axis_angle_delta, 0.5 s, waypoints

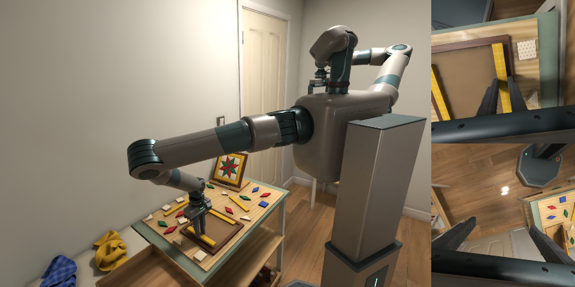R 489 -409 532, 0 0 -100, 0 100 0, 128. L 304 481 54, 0 0 -100, -42 91 0, 22. Base. Camera -470 687 763, 88 -36 -32, -39 -92 -6

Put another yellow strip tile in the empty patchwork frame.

right position: 0.0 0.0 0.0; rotation: 0.50 -0.81 0.29 0.1
left position: 0.1 0.0 -1.5; gripper: 0.0
base: 0.0 0.0 0.0
